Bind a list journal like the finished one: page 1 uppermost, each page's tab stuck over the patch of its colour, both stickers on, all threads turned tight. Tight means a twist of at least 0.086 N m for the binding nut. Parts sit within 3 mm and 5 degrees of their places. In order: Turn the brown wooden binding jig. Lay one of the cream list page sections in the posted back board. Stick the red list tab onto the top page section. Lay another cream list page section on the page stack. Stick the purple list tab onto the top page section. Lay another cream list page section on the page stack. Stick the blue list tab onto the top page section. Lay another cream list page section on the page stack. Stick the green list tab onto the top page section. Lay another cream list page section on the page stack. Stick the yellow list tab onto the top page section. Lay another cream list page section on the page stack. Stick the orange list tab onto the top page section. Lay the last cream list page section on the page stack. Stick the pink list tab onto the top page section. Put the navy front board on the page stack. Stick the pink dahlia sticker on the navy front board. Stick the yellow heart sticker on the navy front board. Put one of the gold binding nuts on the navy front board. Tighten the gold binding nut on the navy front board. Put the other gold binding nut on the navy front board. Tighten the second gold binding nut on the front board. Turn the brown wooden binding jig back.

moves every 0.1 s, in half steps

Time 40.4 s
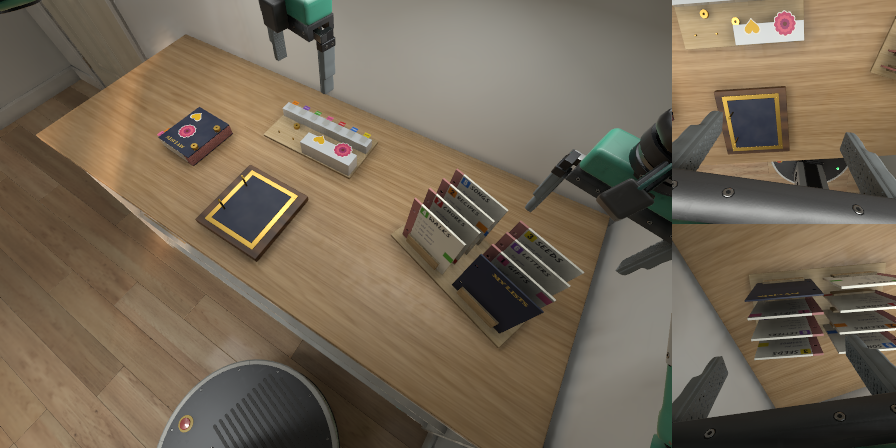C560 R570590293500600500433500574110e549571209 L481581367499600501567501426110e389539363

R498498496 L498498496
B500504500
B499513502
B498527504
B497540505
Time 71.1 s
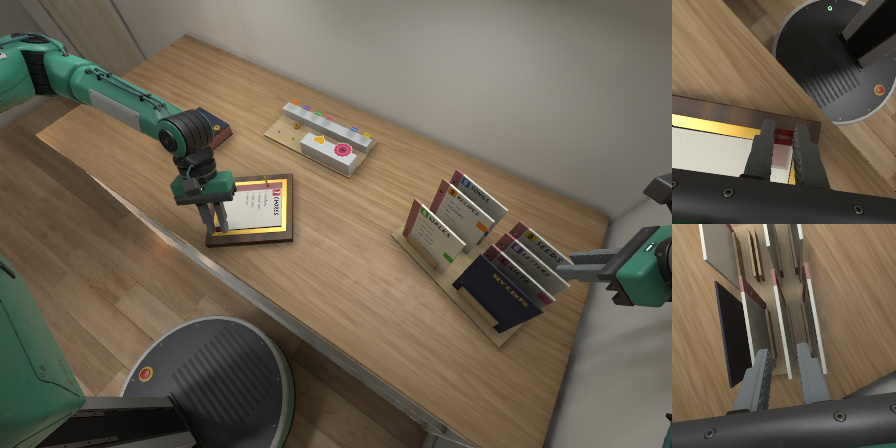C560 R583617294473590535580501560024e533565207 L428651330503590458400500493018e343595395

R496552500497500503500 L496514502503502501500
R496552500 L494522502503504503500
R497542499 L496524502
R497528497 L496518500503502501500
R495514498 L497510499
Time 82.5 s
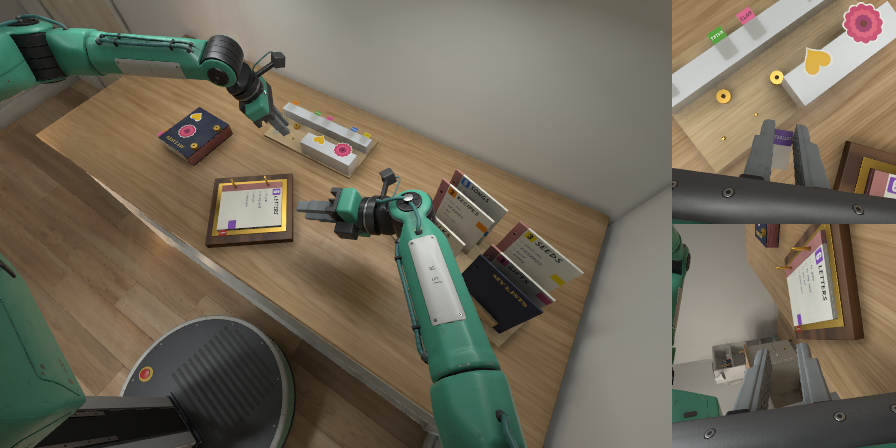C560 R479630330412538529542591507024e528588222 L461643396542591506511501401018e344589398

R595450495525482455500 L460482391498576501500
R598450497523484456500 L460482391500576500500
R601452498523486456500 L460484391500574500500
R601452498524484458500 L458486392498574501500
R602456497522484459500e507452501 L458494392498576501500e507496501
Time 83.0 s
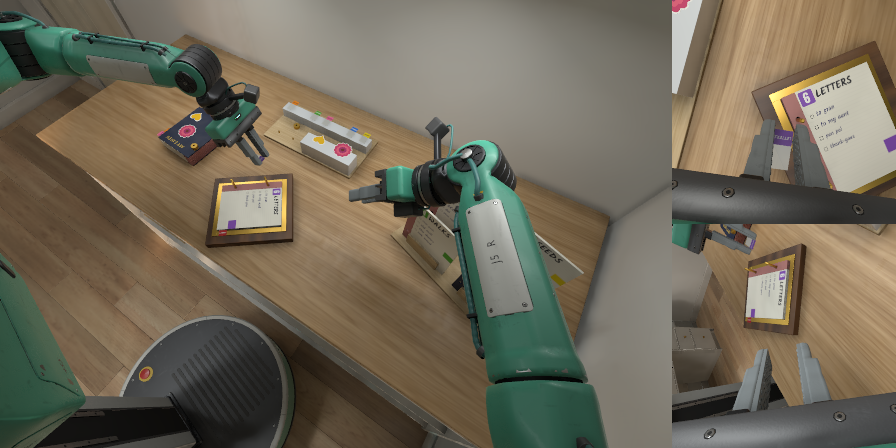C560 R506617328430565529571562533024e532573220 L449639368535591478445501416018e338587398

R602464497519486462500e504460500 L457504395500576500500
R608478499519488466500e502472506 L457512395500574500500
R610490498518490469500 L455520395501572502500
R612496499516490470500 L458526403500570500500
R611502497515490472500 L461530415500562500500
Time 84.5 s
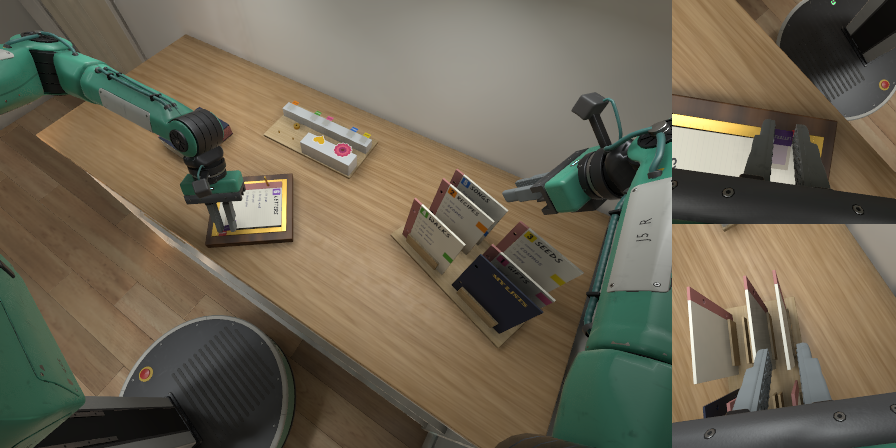C560 R570613327469585542580500560024e532565228 L433651331502591459400500495018e349595395

R497498499
hold
R496498500 L498500501
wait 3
R497510499
R496524500499500498500 L497500499
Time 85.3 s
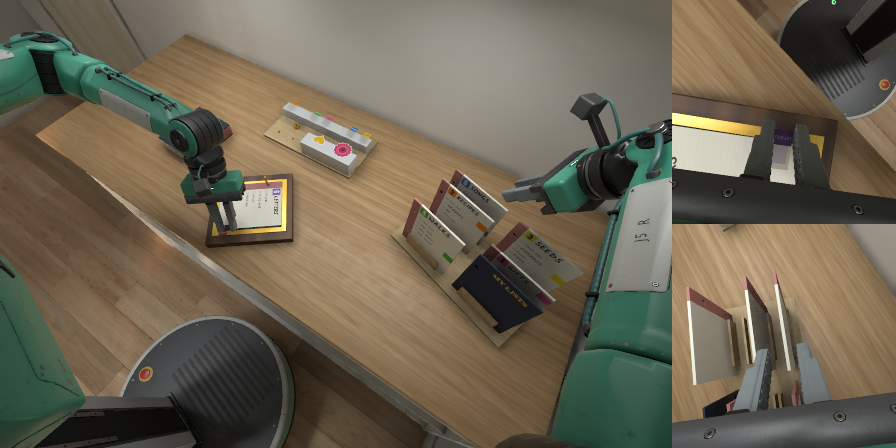C560 R570614327469585542580500560024e532566228 L433651331502591459400500495018e349595395

R496542500 L497504499
R496552500 L499510498501500502500
R496550500 L499514498
R497540499 L499516498498500501500
R497528499 L497512499498500501500
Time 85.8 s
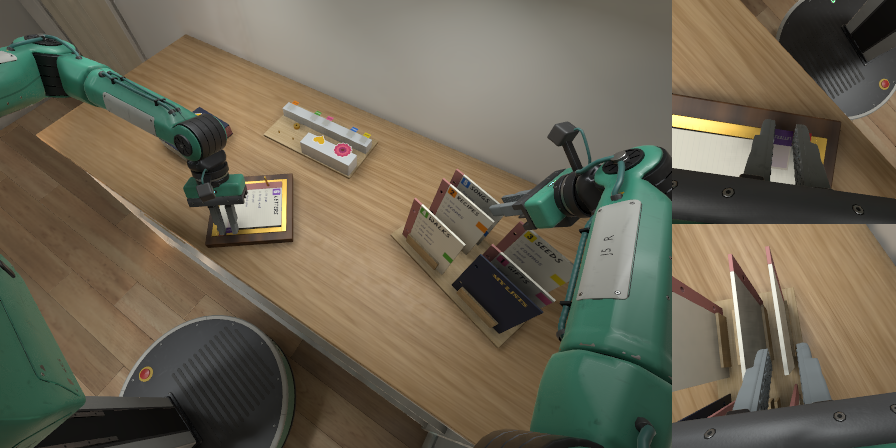C560 R570626327469585542580500560024e531571229 L433654331501591459400499495018e349596395

R497516499499500498500 L497506499
R497506499
hold
hold
R497498499500500500476 L497500499500500500508
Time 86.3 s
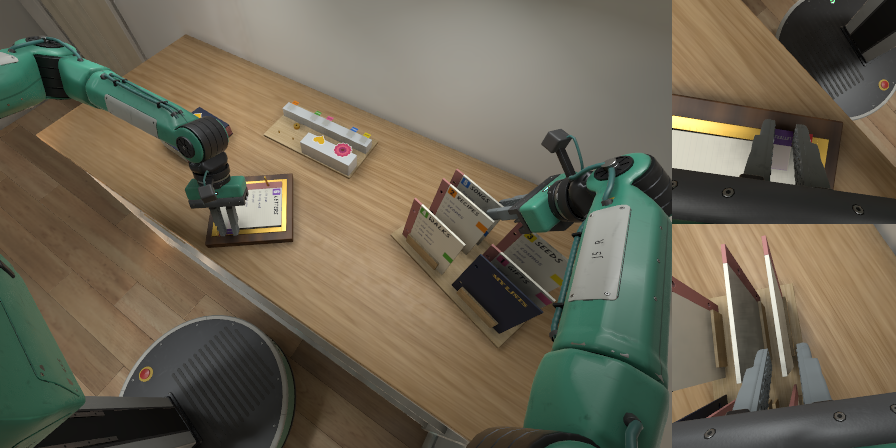C560 R570629327470586541580500560024e531572229 L433655331501591459400499495018e349597395

hold
hold
hold
hold
hold
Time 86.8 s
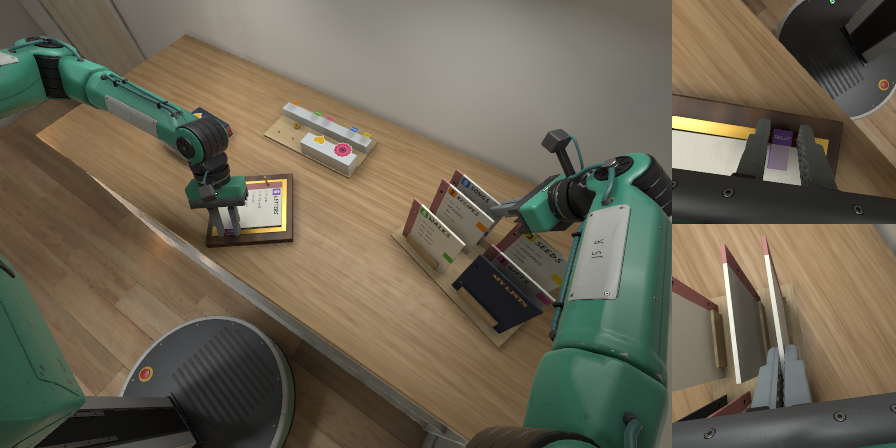C560 R570629327470586541580500560003e531572229 L433656331501591459400499495026e349597395

L498496501
L498490501
L498484501
L498486505
L498492512502500499474
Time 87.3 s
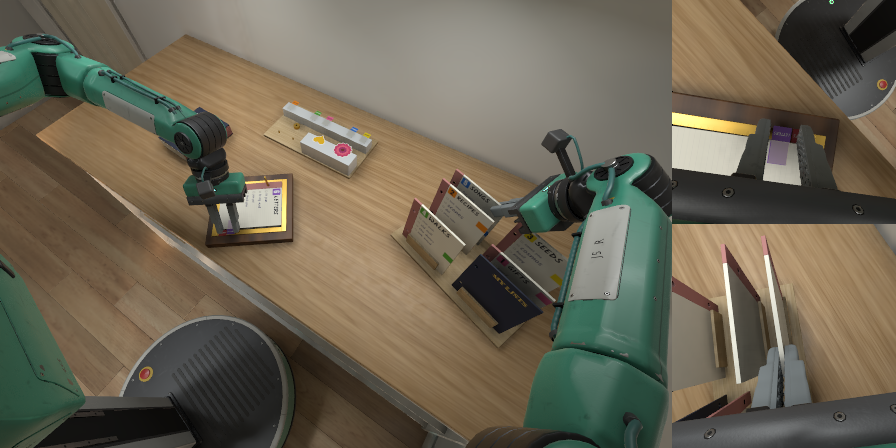C560 R570629327470586541580500560003e531572229 L433653332501591459400499495026e349596395

L499496518
L498498516501498497500
L497504510
L497510503
L498514501
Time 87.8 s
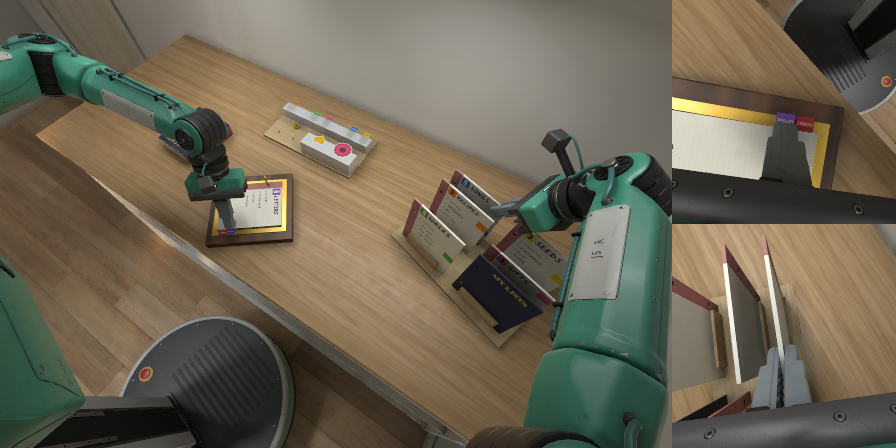C560 R570629327470586541580500560003e531572229 L433654335502591460400500494000e347595395

L497514499
L497510499
hold
hold
L497502499e505496502
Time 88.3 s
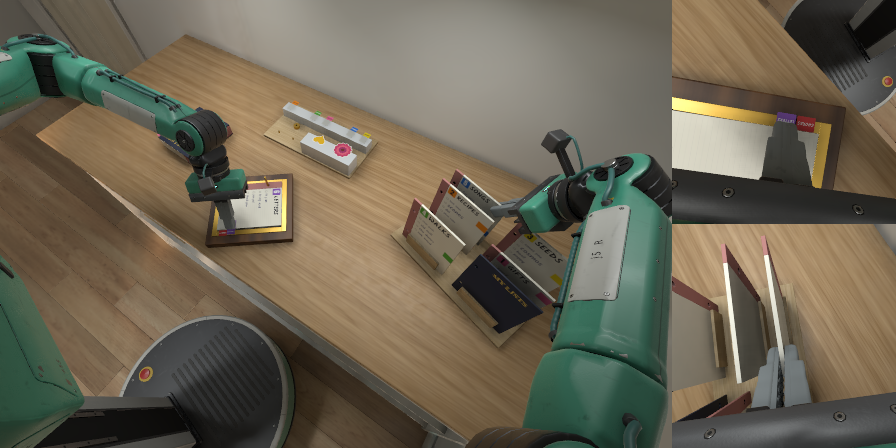C560 R570629327470586541580499560003e531572229 L433655335502591460400500494000e347596395

L499492498
L504476505500494500500
L514458514500486500527
L532452530500470500500
L549454545500454500500
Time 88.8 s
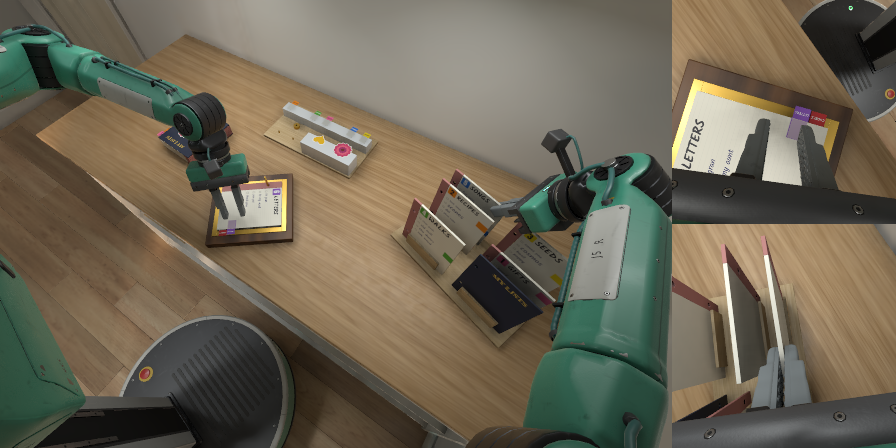C560 R570629327470586541580500560003e531572229 L438647339509591460402500478027e347592396

L564460560500440500500
L572466570500432500500
L575476573500430500500e519490503
L576486575502428499500e525490503
L575498577502426499500
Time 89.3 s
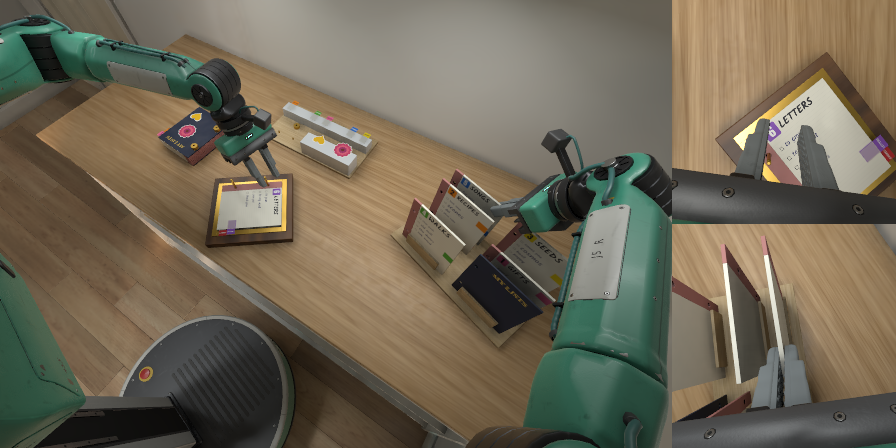C560 R570629327470586541580500560003e531572229 L458640358531592474435500424027e351589397

L572506576501426497500
L572508576499426498500
L572510576500428500500
L571510577502428499500
L571510577502426499500
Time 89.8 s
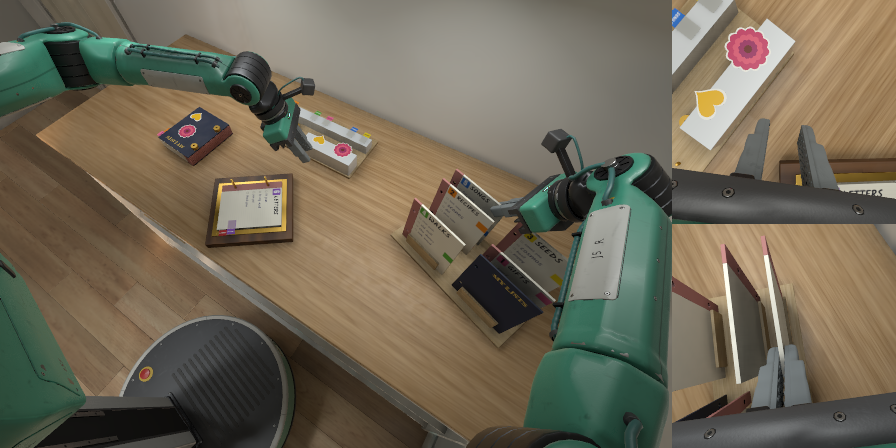C560 R570629327470586541580500560003e531572229 L479643379541591499497500400027e362592395

L569508580502426499500e575504482
L569502578502426499500e582498479
L567498578502426499500
L565498575502428499500
L562496572502432499500
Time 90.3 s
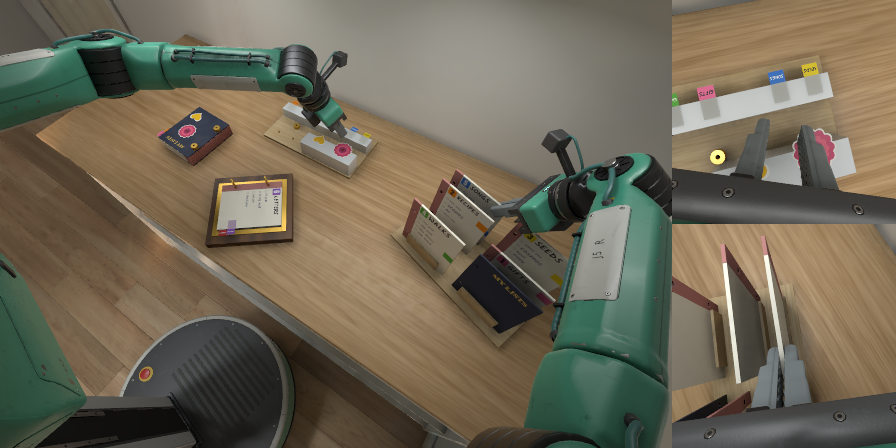C560 R570629327469586541580500560003e531572229 L498643399533591525560500420027e383592388

L555500566502436499500
L540510551500450500500
L526518532500466500500
L511518517502482499500
L502514506
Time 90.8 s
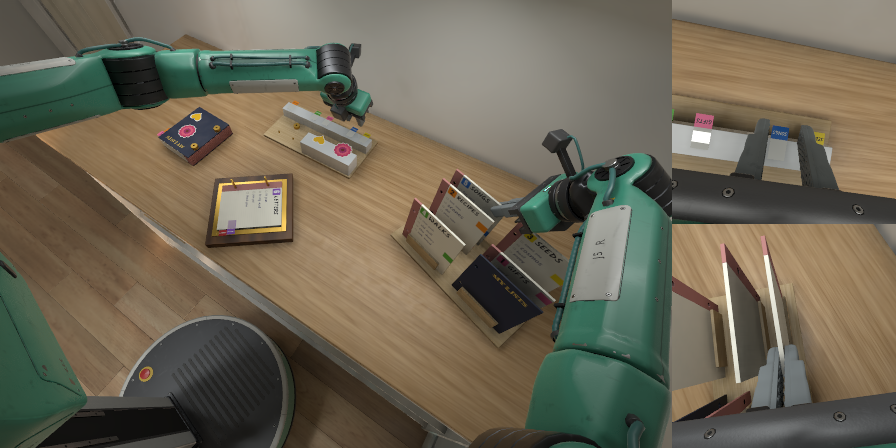C560 R570629327469586541580500560003e531572229 L506646409523591535583500445027e400591379

hold
hold
hold
hold
R496488500
R496476500
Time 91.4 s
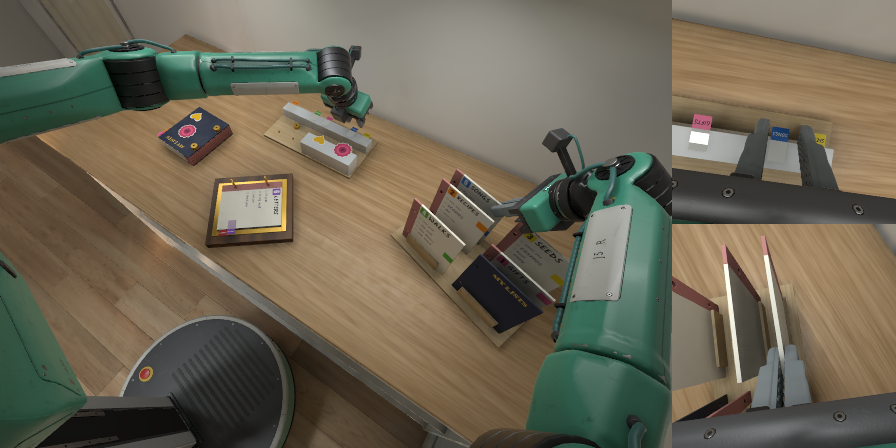C560 R570628327470586541580500560003e531572229 L507647409523591535583500445027e400591378

R496454500 L496498500
R496434500e504468509
R495416504499502503500
R492406512499502507500
R488400522496502510500
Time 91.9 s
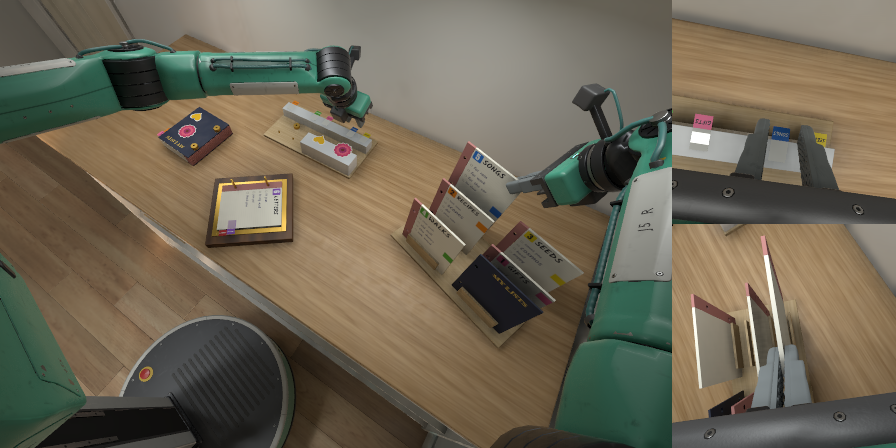C560 R569609329467585541581503559003e532564229 L506647409523591535583500445027e400591378

R482398531494504511500
R478400535493506514500
R471408536492508516500
R454430530489510522500
R433456526487510527500
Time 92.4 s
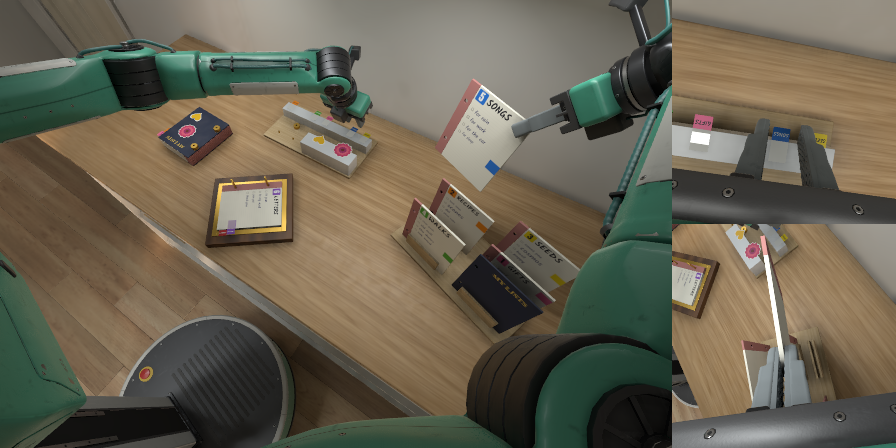C560 R561586338456582536583521552003e529553243 L506647409523591535583500445027e400591378

R412488517485512532500
R394510511483516537500
R386520506482518540500e508534484
R384522507482516540500e505534485
R382524507480516541500 L497498499
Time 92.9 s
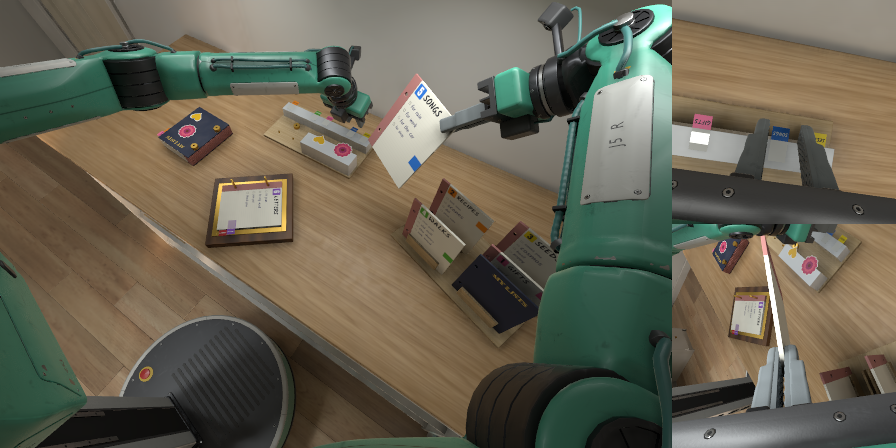C560 R533590341434568532575556535003e530559239 L506647409523591535583500445027e400592378

R384528507480516541500 Le510490498
R391534504483516537500
R393544498485514537500
R398552494484514535500
R400558493485514532500
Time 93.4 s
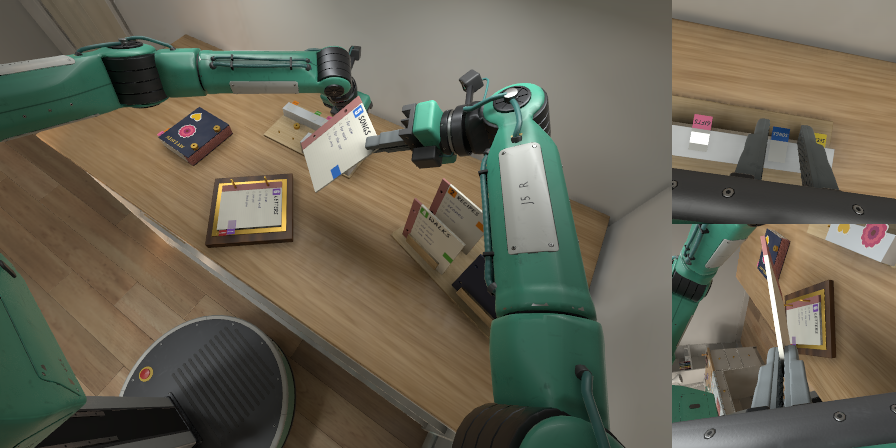C560 R505601342419548533555582514003e530572233 L507647409523591535583500445027e400590379

R406558493486514529500
R406558491486512529500
R404558492487512531500
R404558494485512532500
R404558494484512530500e483556496
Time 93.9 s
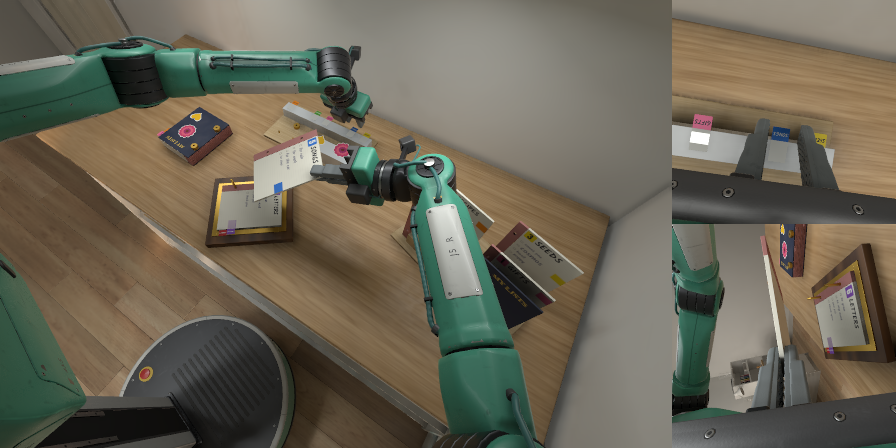C560 R481617341412528538530595498003e528587228 L506647409523591535583500445027e400590379

R406558493486512529500e481556495
R406558493486512529500
R411558493486512529500
R426556494488510524500
R442554496491508519500
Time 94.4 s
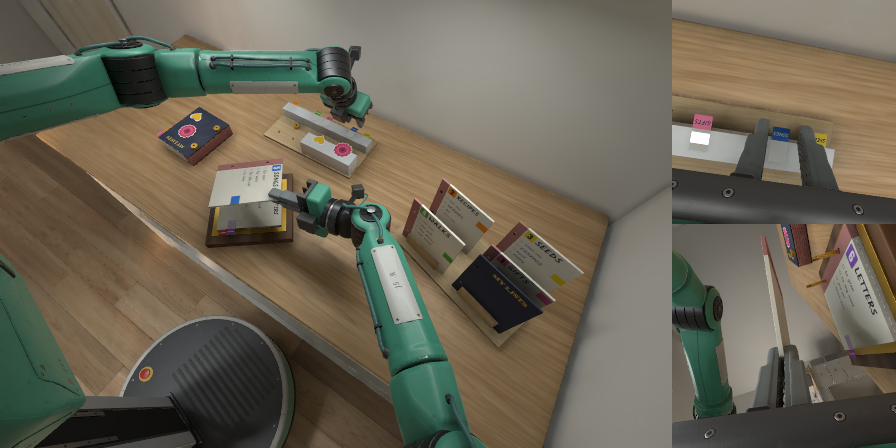C560 R459633340411511544504599484003e521603226 L506647409523591535583500445027e400590379

R464544497
R482536499497502503500
R495522498
R497510499
hold
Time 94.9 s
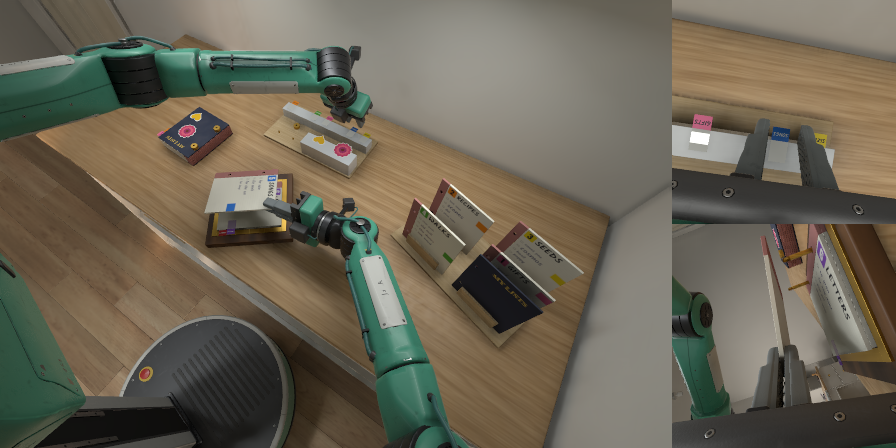C560 R455640340411509546501598482003e518610226 L506647409523591535583500445027e401590379

hold
hold
R497504499
R499510498 L497498499
R497514499501498502500 L497504499
R497514499 L496512500
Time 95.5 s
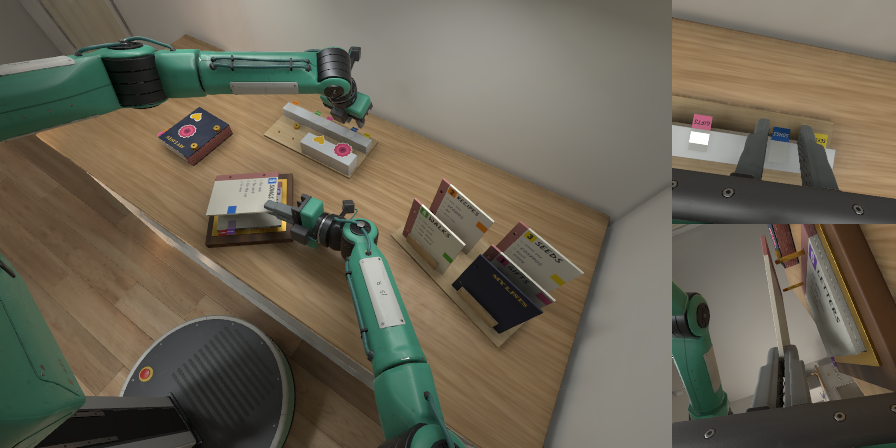C560 R455642340411508545500598483003e517611227 L506648409523591535583500445027e401590379

R498516501500500500500 L496520500
R500516500 L497520499
R497516499 L497514499
R497512499 L497508499
R497506499
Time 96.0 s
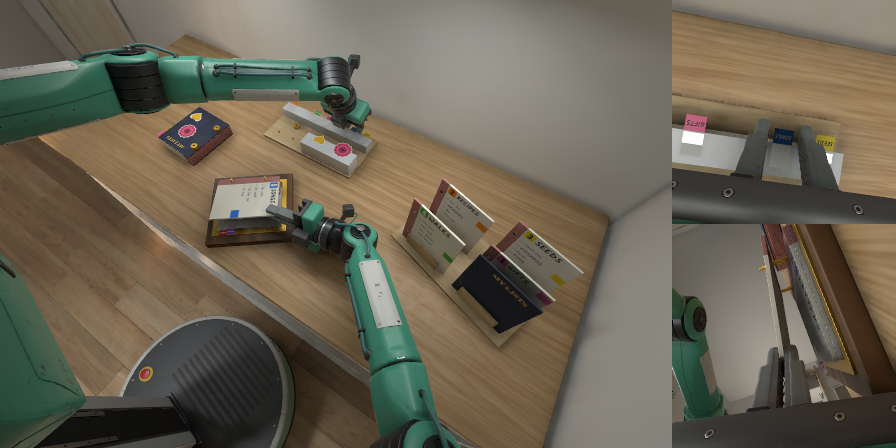C560 R455647340411508545500598482003e516613227 L506653409523591535583500445027e401593378

L497500499
hold
L497498499500500500489
hold
hold
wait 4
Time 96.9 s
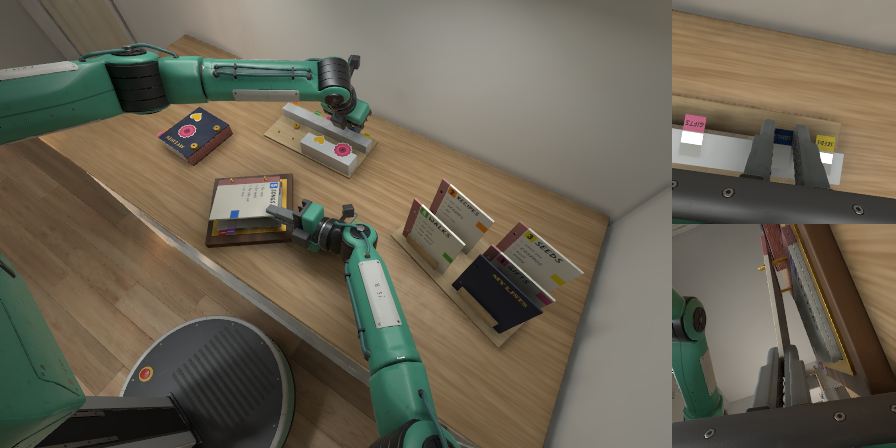C560 R455647340411508545500598482003e516613227 L506652409523591535583500445018e401593377

hold
hold
L497496499
hold
hold
hold
R499498498500500500519
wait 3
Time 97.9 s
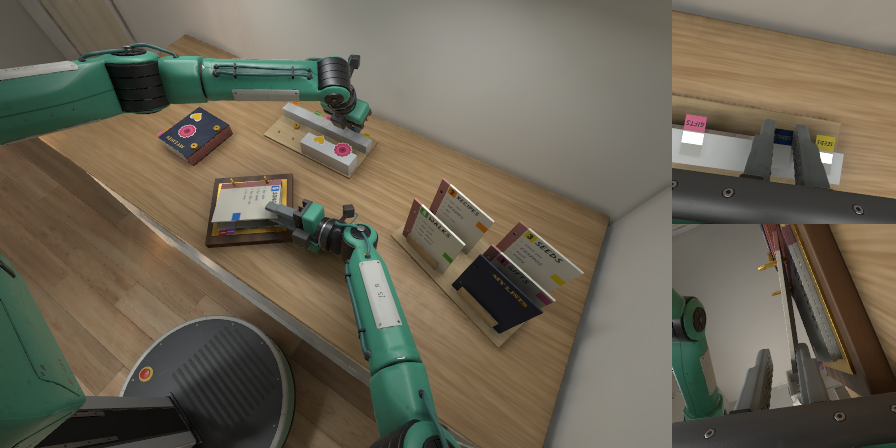C560 R456647340411508545500598482022e516613227 L506652409523591535583500445018e401593378

R497498499500500500517
hold
hold
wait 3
R501498493 L497490497
R505498485 L497478497
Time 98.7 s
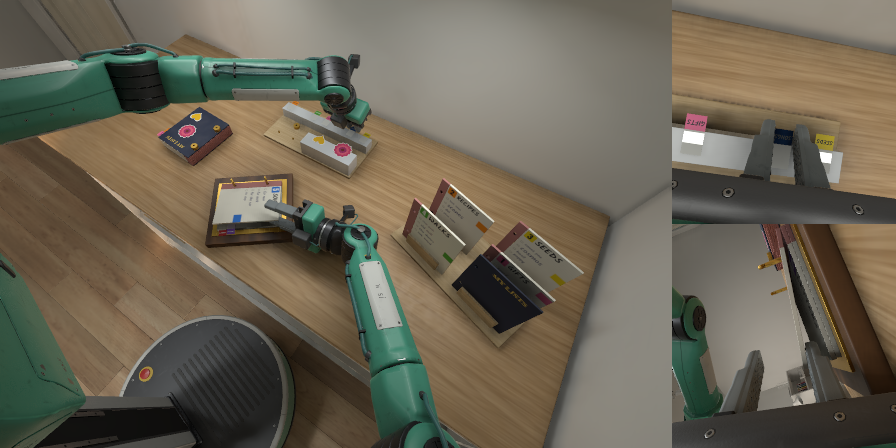C560 R456647339411508545500598482039e516613227 L506651409523591535583500445018e401592378

R511498474 L493464492500506500500
R518494465 L486454482500514500500
R526482457501498497500 L473452466500532500500
R531468455504498494485 L458454450500548500500
R541452462507494486500 L445462434500560500500
